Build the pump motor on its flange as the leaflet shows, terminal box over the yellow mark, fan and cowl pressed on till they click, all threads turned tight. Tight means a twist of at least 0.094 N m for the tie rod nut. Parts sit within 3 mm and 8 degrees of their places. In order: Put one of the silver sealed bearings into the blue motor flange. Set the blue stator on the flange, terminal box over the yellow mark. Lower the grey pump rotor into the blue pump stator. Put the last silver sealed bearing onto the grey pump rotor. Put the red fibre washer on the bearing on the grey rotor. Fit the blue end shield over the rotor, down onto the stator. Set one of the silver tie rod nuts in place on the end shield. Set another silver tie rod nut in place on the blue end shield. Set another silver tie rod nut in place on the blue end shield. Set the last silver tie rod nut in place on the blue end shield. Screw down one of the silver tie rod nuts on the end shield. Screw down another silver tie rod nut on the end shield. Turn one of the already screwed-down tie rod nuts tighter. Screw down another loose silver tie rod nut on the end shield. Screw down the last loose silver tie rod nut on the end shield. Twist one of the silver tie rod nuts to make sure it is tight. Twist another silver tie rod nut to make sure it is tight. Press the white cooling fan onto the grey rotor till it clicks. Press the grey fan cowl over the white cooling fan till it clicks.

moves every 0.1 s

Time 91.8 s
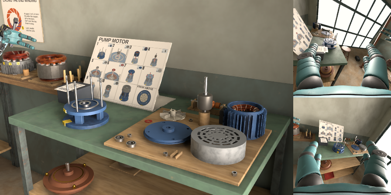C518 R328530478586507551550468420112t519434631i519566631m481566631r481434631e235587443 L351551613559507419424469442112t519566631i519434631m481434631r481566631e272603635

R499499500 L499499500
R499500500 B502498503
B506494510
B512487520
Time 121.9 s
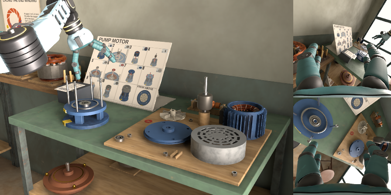C518 R455558511541589519590458505112t519434631i519566631m481566631r481434631e426530429 L341551621600507498501468405112t519566631i519434631m481434631r481566631e275603571

R536510455513516492500
R538514453512517494500
R540518453511517497500
R541521453510518501500
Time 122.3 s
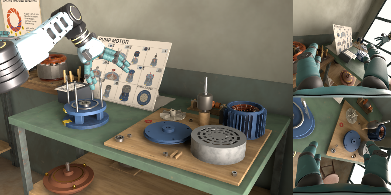C518 R467563497550584523587453484112t519434631i519566631m481566631r481434631e419536414 L341551621600507498501469405112t519566631i519434631m481434631r481566631e275603571

R542523455509518505500
R540523458506519509500
R538522461504518512500
R533520466502517514500e504499507
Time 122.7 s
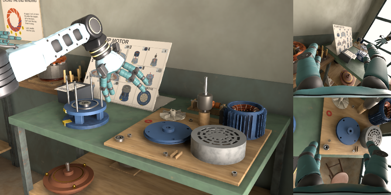C518 R482571482546586519584463461112t519434631i519566631m481566631r481434631e416539408 L341551621600507498501469405112t519566631i519434631m481434631r481566631e275603571

R530518470501517515500e508496512
R527514474499516516500
R524512476497516516500
R521509479496515516500
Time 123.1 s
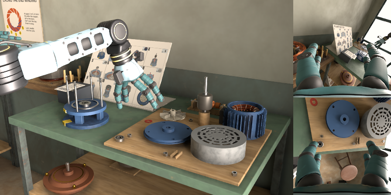C518 R493577471530595510580481443112t519434631i519566631m481566631r481434631e419538414 L341551621600507498501469405112t519566631i519434631m481434631r481566631e275603571

R519508481495515516500
R517506483495516516500
R515505485494516515500
R513503486494516513500
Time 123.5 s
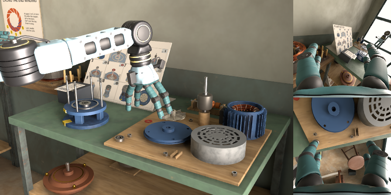C518 R499580464511599501570493429112t519434631i519566631m481566631r481434631e425536426 L341551621600507498501469405112t519566631i519434631m481434631r481566631e275603571

R510502488494514511500
R506500492496510506500
hold
hold
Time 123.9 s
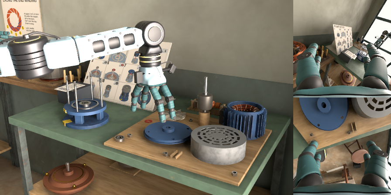C518 R501581462504600496562495422112t519434631i519566631m481566631r481434631e428535436 L341551621600507498501469405112t519566631i519434631m481434631r481566631e275603571

hold
hold
hold
hold
R498499501
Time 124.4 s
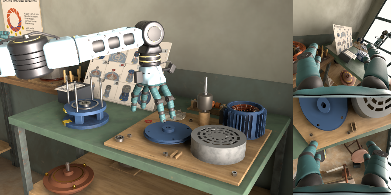C518 R501580462504600496562494422112t519434631i519566631m481566631r481434631e428535436 L341551621600507498501469405112t519566631i519434631m481434631r481566631e275603571

hold
R498499501
hold
hold
B500499501
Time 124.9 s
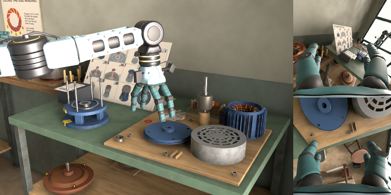C518 R501580462504600496562494422112t519434631i519566631m481566631r481434631e428535436 L341551621600507498501469405112t519566631i519434631m481434631r481566631e275603571

B502493505
B506481512
B510468520
B514457527
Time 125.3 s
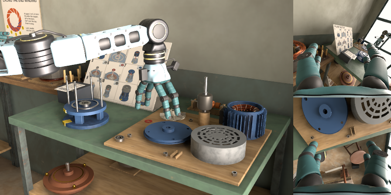C518 R507579465505600496565494424112t519434631i519566631m481566631r481434631e436535436 L342551618600507501504468405112t519566631i519434631m481434631r481566631e279603565

B518448532
B520442536
B521438539
B521438540
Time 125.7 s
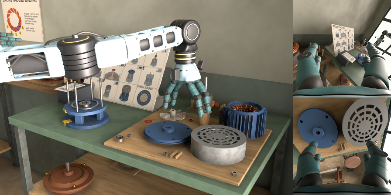C518 R529580470505600496572494431112t519434631i519566631m481566631r481434631e461535435 L350551606599507512513469406112t519566631i519434631m481434631r481566631e291603548

B520441538
B518447534
B515454529
R496497501500500500500 B512464523
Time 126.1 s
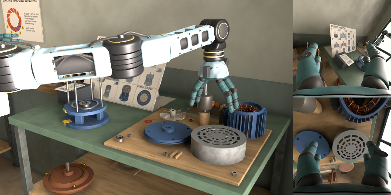C518 R548581478505600497578495438112t519434631i519566631m481566631r481434631e485535436 L357550596598507521522469408112t519566631i519434631m481434631r481566631e305603532

B508476515
hold
B500498501
B500500501
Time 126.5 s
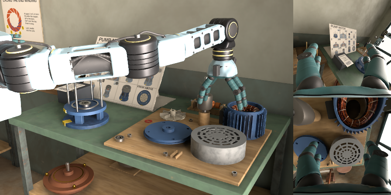C518 R555580481504600497581495441112t519434631i519566631m481566631r481434631e491535437 L360551593597507524525469409112t519566631i519434631m481434631r481566631e309603528

B501498502
B501497502
R502502499 B501496502
B501495503
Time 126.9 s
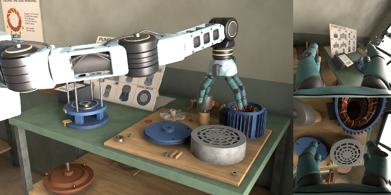C518 R556581482504600497581495441112t519434631i519566631m481566631r481434631e493535438 L360551593597507525526469409112t519566631i519434631m481434631r481566631e310603527

B502494503
B502493504
B502493505
B502492505
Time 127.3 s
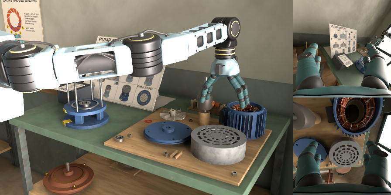C518 R558580483505600497582495442112t519434631i519566631m481566631r481434631e495535438 L361551591596507526527469409112t519566631i519434631m481434631r481566631e311603525

B503492505
B503491505
B503491506
B503490506
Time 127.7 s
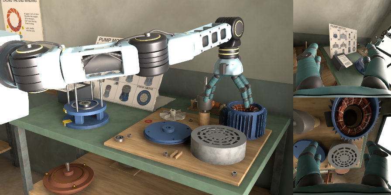C518 R561580485505600497582495444112t519434631i519566631m481566631r481434631e499535439 L362551590596507528528469409112t519566631i519434631m481434631r481566631e314603523

B503490507
B503489507
B503489507
B503489506
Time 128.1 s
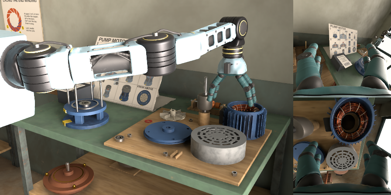C518 R565580487505600497584495445112t519434631i519566631m481566631r481434631e504535440 L364551588595507529530469410112t519566631i519434631m481434631r481566631e317603520

B503490506
B504490507
B504490507
B503489507
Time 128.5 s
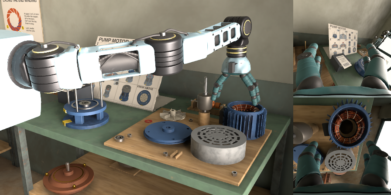C518 R569580489505600497585495447112t519434631i519566631m481566631r481434631e508535441 L366551586595507531532469411112t519566631i519434631m481434631r481566631e320603518

B503490506
B503490506
B503491505
B502492505
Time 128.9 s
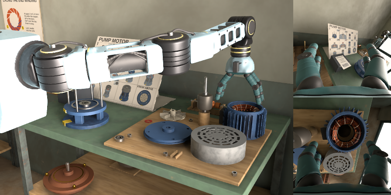C518 R572580491505600498585495448112t519434631i519566631m481566631r481434631e513535442 L368551585594507533533469411112t519566631i519434631m481434631r481566631e323603515

B502493505
B502493505
B502493504
B502494504
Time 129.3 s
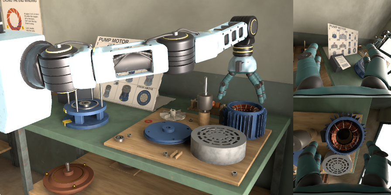C518 R574580493505600498586495450112t519434631i519566631m481566631r481434631e516535442 L369551584594507534535469412112t519566631i519434631m481434631r481566631e325603513

B502495503
B501496503
B501497502
B501498501
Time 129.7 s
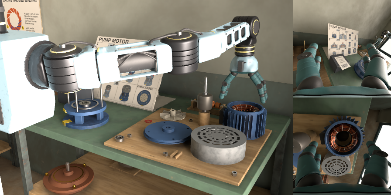C518 R576580494505600498587495450112t519434631i519566631m481566631r481434631e518535443 L369551583593507535535469412112t519566631i519434631m481434631r481566631e326603512

hold
hold
hold
hold
hold
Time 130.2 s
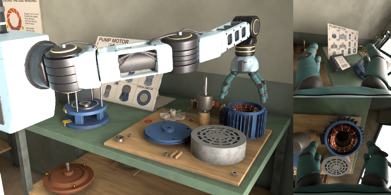C518 R576580494505600498587495450112t519434631i519566631m481566631r481434631e518535443 L370551583593507535535469412112t519566631i519434631m481434631r481566631e326603512

hold
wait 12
R502505501500501500500
R505511503500502500500
R506518504500503500500
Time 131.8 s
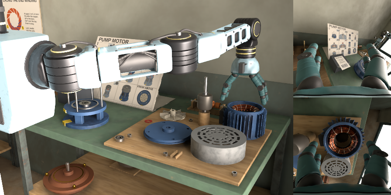C518 R577583494504600497586495449112t519434631i519566631m481566631r481434631e517536445 L369551583593507535535469412112t519566631i519434631m481434631r481566631e326603512

R506521503
R503520501
R501517500
R499510499
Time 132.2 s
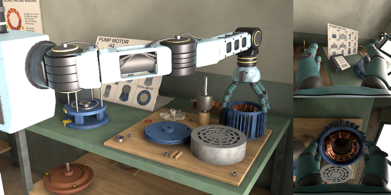C518 R579589495504600497585495448112t519434631i519566631m481566631r481434631e517538448 L370551583593507535535469412112t519566631i519434631m481434631r481566631e326603512

hold
hold
hold
Rt500505500i500494500m500494500r500505500
hold
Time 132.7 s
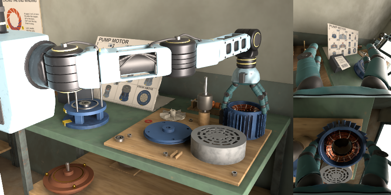C518 R579590495505600497585494448112t519435631i519565631m481566631r481435631e517539448 L369551583593507535535469412112t519566631i519434631m481434631r481566631e326603512

Rt500505500i500494501m500494501r500505500
Rt500499500i500498501
Rt500513503i500479504m500479504r500519504
Rt500527504i500457503m500458503r500540503
Rt500538501i500442496m500443497r500556497
